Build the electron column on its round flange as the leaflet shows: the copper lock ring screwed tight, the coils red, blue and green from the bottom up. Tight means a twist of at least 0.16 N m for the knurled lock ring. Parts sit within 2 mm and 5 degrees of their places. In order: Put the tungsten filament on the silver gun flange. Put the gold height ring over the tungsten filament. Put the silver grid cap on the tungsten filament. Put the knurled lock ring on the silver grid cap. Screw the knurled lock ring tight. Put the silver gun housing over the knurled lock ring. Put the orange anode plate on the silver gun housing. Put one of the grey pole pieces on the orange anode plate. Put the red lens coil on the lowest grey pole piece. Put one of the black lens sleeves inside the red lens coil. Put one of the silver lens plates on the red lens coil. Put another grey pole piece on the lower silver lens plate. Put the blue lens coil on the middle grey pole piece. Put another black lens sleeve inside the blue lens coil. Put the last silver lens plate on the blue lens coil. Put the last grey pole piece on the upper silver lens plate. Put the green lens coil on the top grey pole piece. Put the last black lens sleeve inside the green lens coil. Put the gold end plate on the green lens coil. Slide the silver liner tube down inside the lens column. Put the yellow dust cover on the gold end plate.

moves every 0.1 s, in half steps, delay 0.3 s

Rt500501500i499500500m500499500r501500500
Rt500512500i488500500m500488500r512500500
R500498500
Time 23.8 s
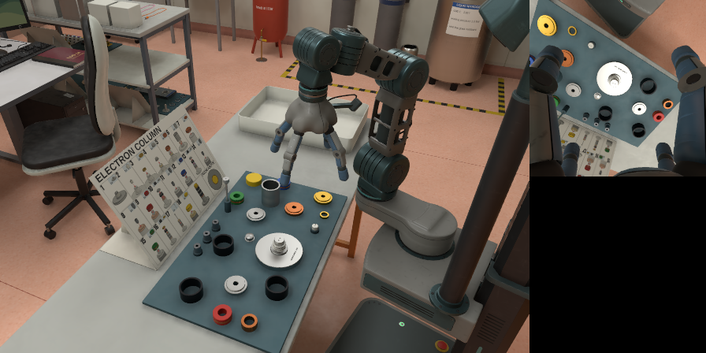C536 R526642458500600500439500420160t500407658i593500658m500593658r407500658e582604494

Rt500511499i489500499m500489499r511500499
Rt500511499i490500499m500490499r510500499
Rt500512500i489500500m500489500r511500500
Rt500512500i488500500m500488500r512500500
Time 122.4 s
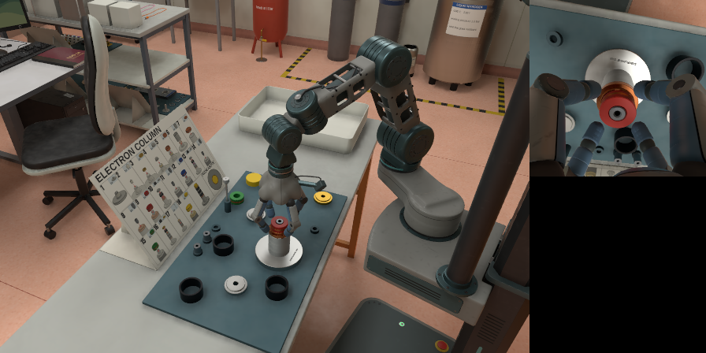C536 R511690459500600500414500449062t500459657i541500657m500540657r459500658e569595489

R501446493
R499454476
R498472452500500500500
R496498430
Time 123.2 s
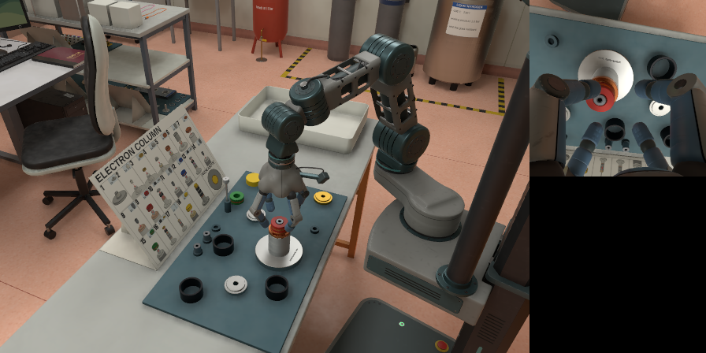C536 R510680447500600500414500449063t500459658i541500657m500541657r459500658e566595484

R498578443
R499574462
R500558482
R500536496
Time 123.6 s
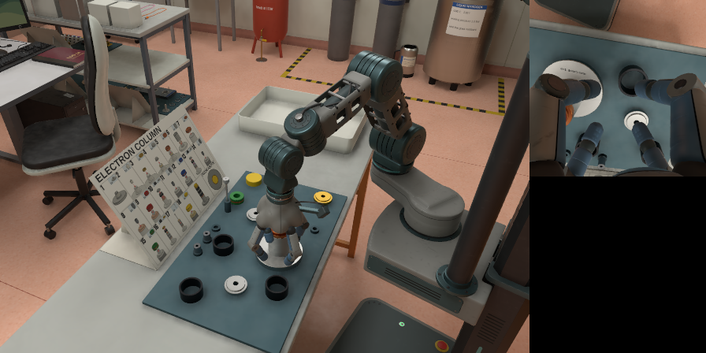C536 R509693431501600501414501449063t500459658i541500657m500541657r459500658e558602473

R500516500
hold
hold
R498512501
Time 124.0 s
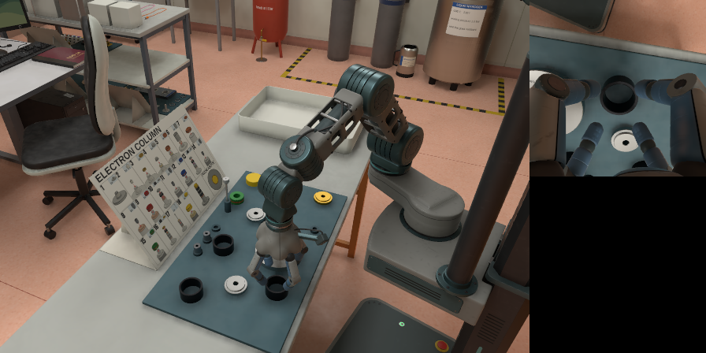C536 R509704427500600501414501449063t500459658i541500657m500541657r459500658e556604469

R497528499
R497538499
R500538500t500506500i495500500m500495500r505500500
R500532500
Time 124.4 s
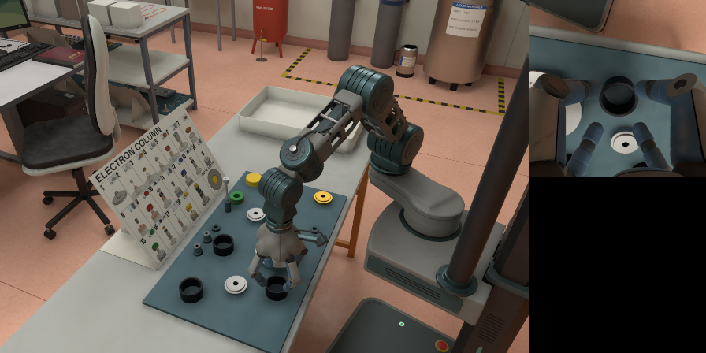C536 R509705427500600500414500449063t500459658i541500657m500541657r459500658e555605469

R500522500t500506500r505500500
R500512500t500501500i496500500m500495500r505500500
Rt500503499i497500499m500497499r503500499
Rt500508497i490500497m500490497r510500497
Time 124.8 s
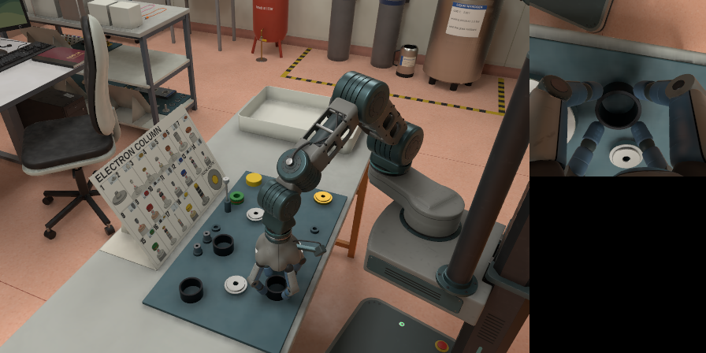C536 R509713427500600500414500449055t500464658i537500657m500537657r463500658e553608467

Rt500513495i484500494m500484494r516500494
Rt500514495i482500493m500481493r519500493
hold
Ri483500494
R500492500
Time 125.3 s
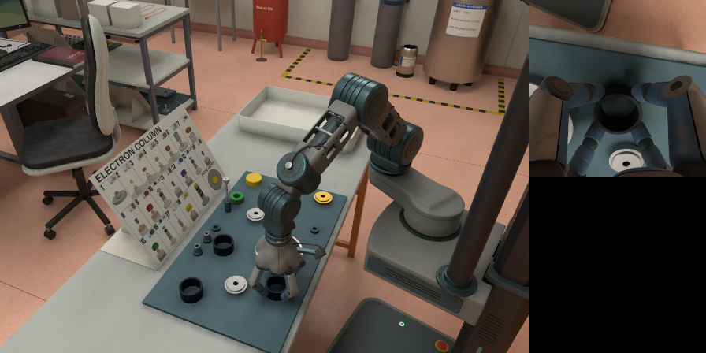C536 R509714427500600500414500449051t500465657i535500657m500536657r465500657e553608467

R500476500
R501450502
R501424506
R501406515
R502398526
R503400541
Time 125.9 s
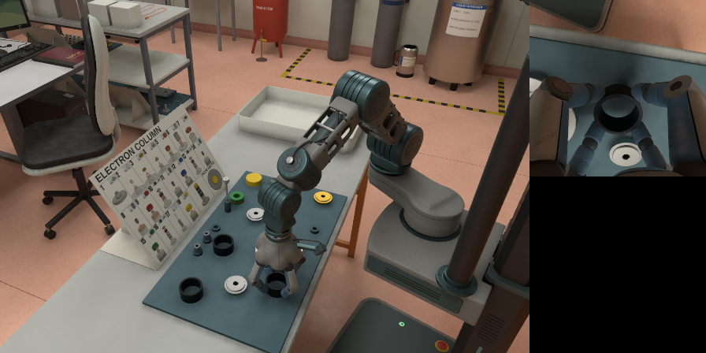C536 R509707427500600500414500449051t500465657i535500657m500536657r465500657e556604470

R503408559
R505424576
R505440589
R506464591
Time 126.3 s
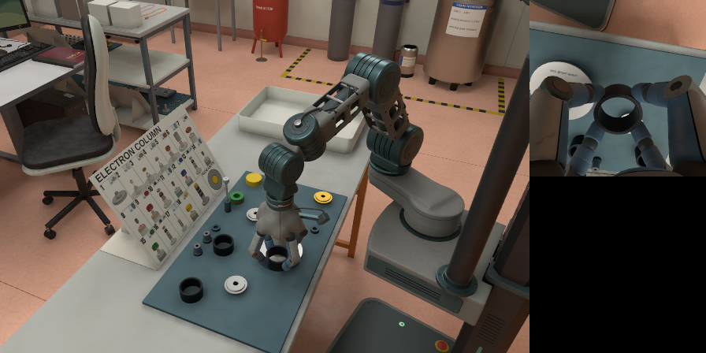C536 R509686433500600500414500449051t500465657i535500657m500536657r465500657e563597479

R506492587
R505514567
R502528539
R501528515
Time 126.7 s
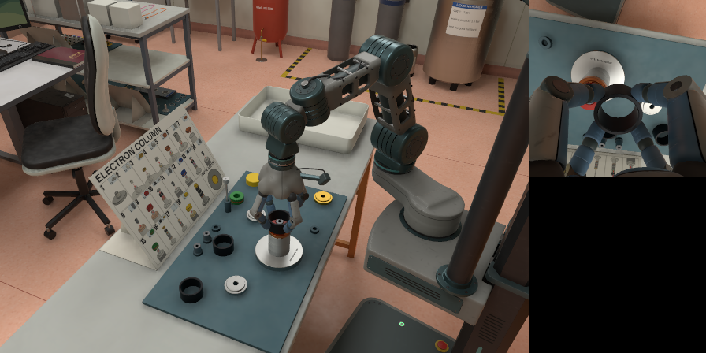C536 R510676451500600500414500449051t500465657i535500657m500536657r465500657e571593489

hold
R500502500
hold
hold
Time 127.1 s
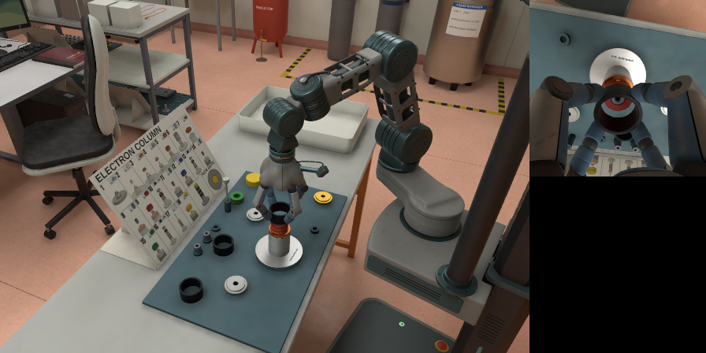C536 R511681459500600500414500449051t500465657i535500657m500536657r465500657e572593491

R500510500
R500520500
R500530500
R500532500e495514496
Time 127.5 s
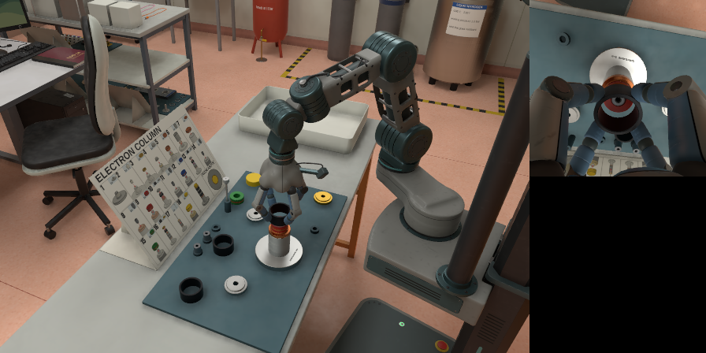C536 R511682459500600500414500449051t500465657i535500657m500536657r465500657e571593490

R502530499
R502522499
R500510500
hold
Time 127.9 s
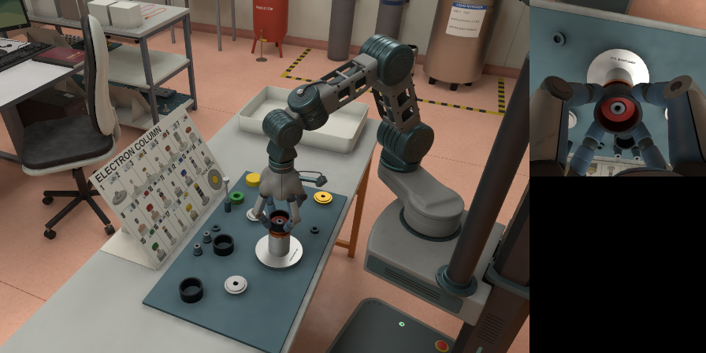C536 R511689459500600500414500449051t500465657i535500657m500536657r465500657e570595489

hold
hold
R500502500t500506498i491500497m500491497r509500497
Rt500501500i499500500m500501500r499500500
Rt500498500i502500500m500502500r498500500
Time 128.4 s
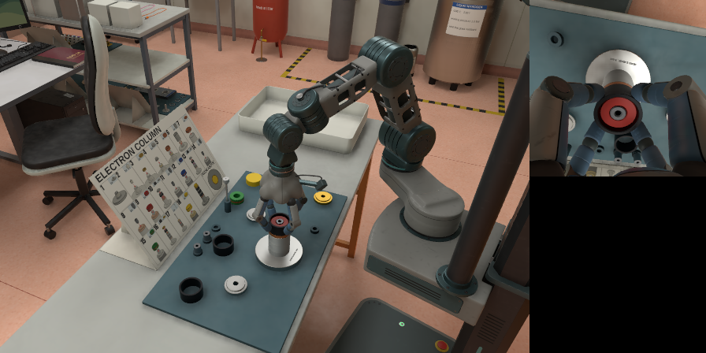C536 R511690459500600500414500449054t500464657i536500657m500537657r464500657e570596489

Rt500496500i504500500m500504500r496500500
Rt500496500i504500500
Rr497500500
Rt500498500i501500500
Rt500498500i501500500m500501500
R500490500r499500500
R500476500
R496462497
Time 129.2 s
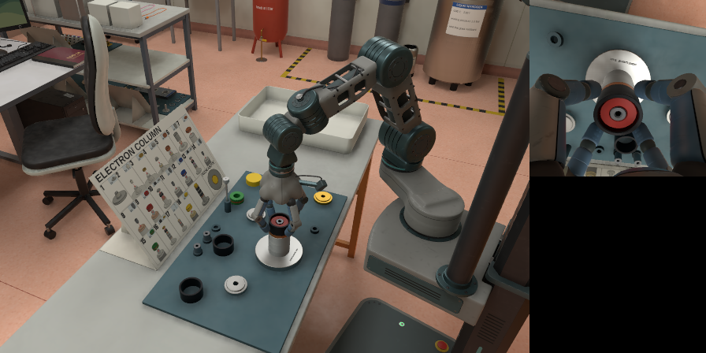C536 R511690459500600500414500449062t500459657i540500657m500541657r460500657e569596489

R491456491
R477460476
R457468455
R441480438
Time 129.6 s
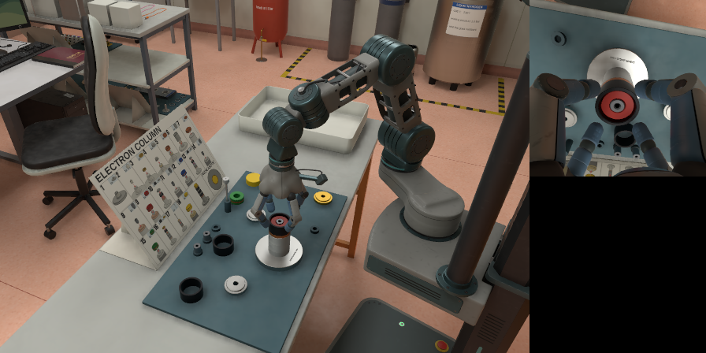C536 R510683458500600500414500449063t500459657i541500657m500541657r459500657e570594490

R432496429
R432514429
R435532430
R440550436
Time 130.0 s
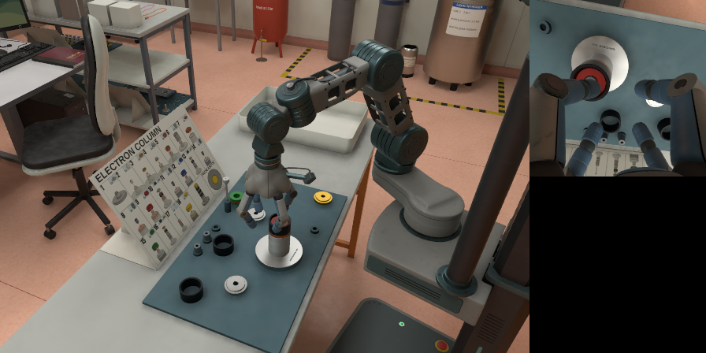C536 R499679447501600500414501449064t500459657i541500657m500541657r459500657e559598482

R450568447
R462582461
R476588474e466544473
R486578487
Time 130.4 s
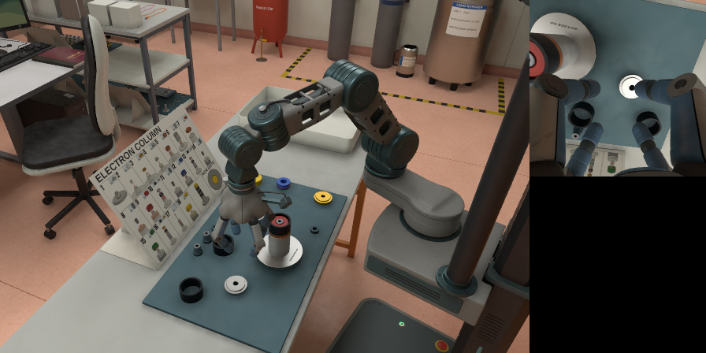C536 R487688433501600501414501449064t500459657i541500657m500541657r459500657e545605471

R495560496
R500536500
R501516502
hold
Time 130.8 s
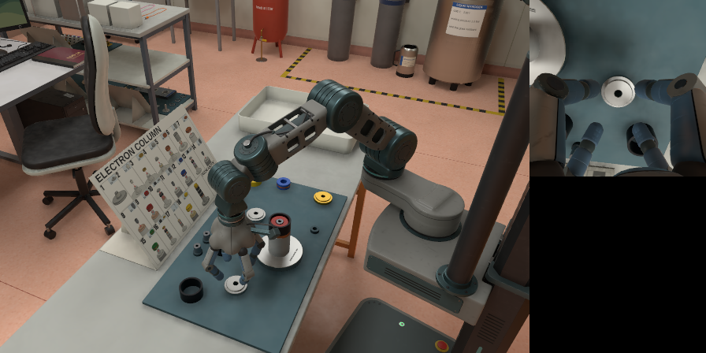C536 R483704430501600500414501449064t500459657i541500657m500541657r459500657e539613466

hold
hold
R500514500
R502528499
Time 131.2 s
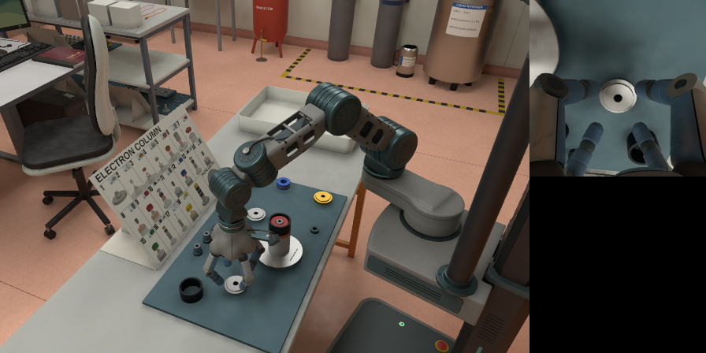C536 R483706430500600500414500449064t500459657i541500657m500541657r459500657e539614466

R502538499
R500538500t500505500i496500500m500496500r505500500
R500532500
R500524500t500505500m500496500
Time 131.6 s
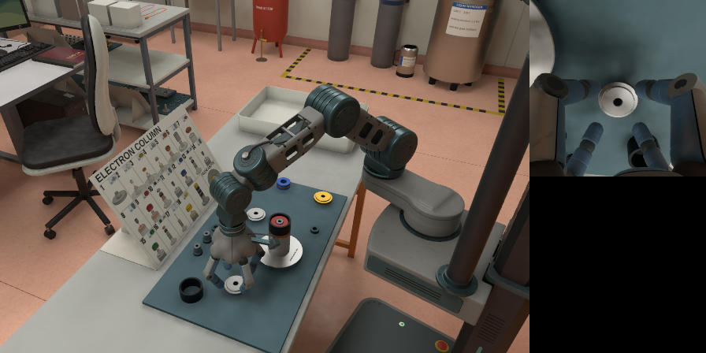C536 R483711430500600500414500449064t500459657i541500657m500541657r459500657e538615465

R500512500t500505500i496500500m500496500r505500500
Rt500501500m500496500r499500500
Ri500500501m500501500r499500500
Rt500505498i494500498m500494498r508500498
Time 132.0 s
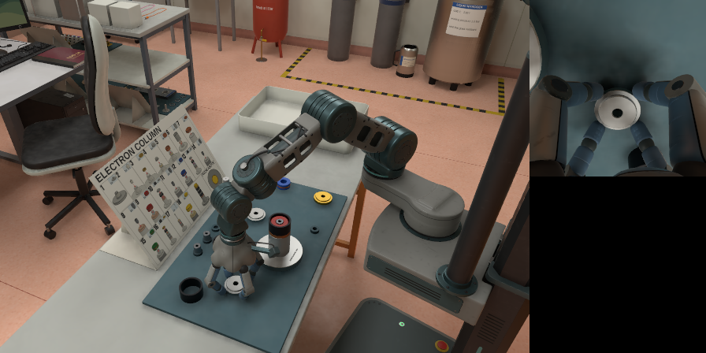C536 R483716430500600500414500449054t500464658i537500657m500537657r463500658e536617465

Rt500510496i487500495m500486495r516500495
Rt500513495i482500493m500481493r520500493
hold
R500492500
R500478500
R501454502
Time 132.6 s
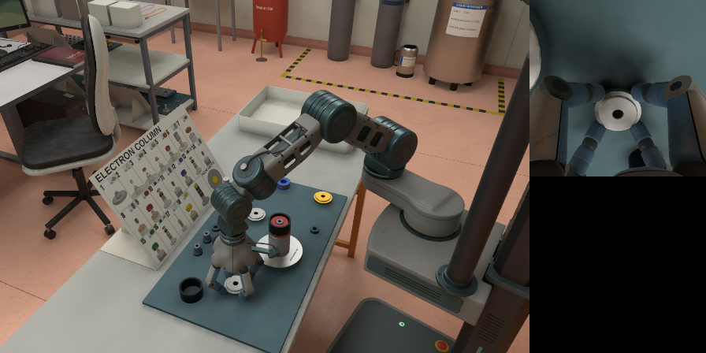C536 R483716430500600500414500449051t500466657i535500657m500536657r464500657e536618465

R505432504
R514414513
R520406521
R530408532e546458537
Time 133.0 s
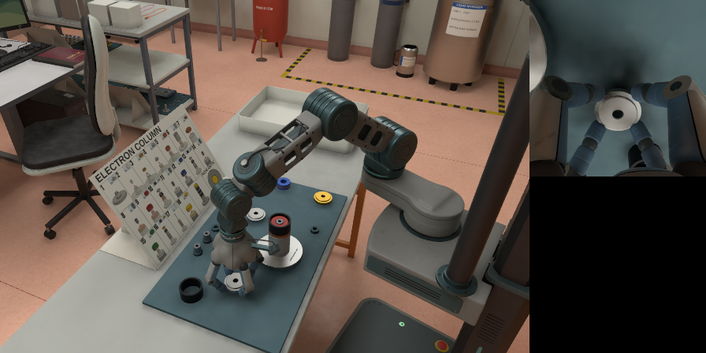C536 R483710430500600500414500449051t500466657i535500657m500536657r465500657e539614466

R539414541e554464544
R548424550e560462548
R554432558
R560446564
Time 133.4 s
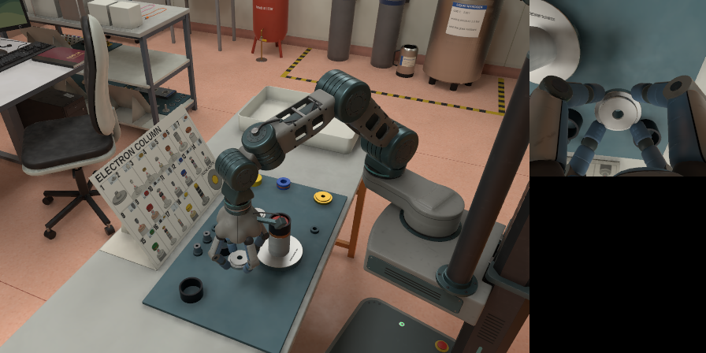C536 R488692435500600500414500449051t500466657i535500657m500536657r465500657e548605474

R564460568
R563478566
R558498560
R543516545
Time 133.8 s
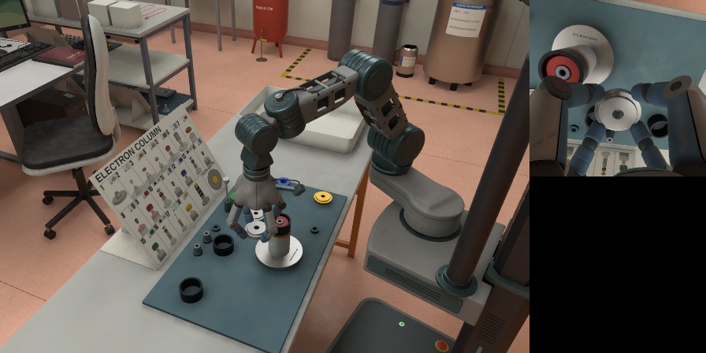C536 R500679447499600500414500449051t500466656i535500657m500536657r465500657e562597484

R524526526
R510522511
R504512503
hold
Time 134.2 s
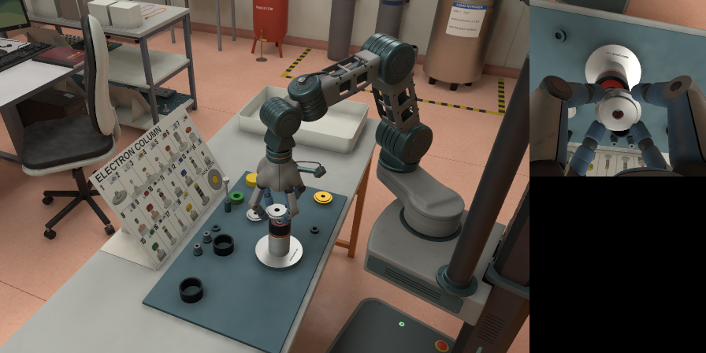C536 R510680458500600500414500449051t500466657i535500657m500536657r465500657e572594490

R500498500
hold
hold
R500504500
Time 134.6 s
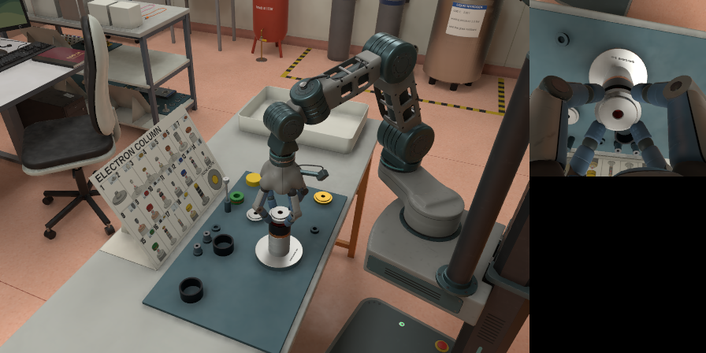C536 R511683459500600500414500449051t500466657i535500657m500536657r465500657e571594490

R500512500
R500516500
R500512500
R500506500
hold
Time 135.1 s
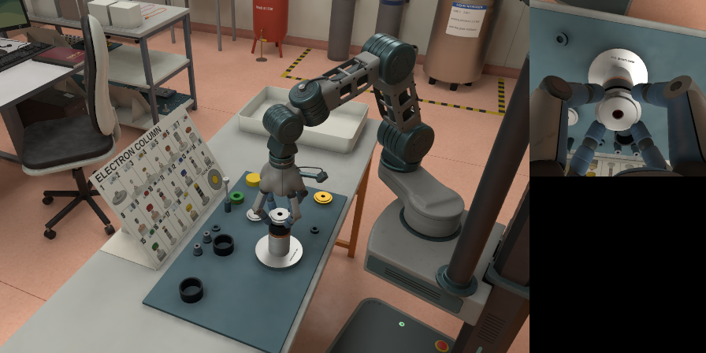C536 R511685459500600500414500449051t500466657i535500657m500536657r465500657e571594490

hold
R500502500t500506498i491500497m500491497r509500497
Rt500501500i500500501m500500501r499500500
Rt500498500i502500500m500502500r498500500
Rt500496500i504500500m500504500r496500500
Rt500496500
R500500500i503500500
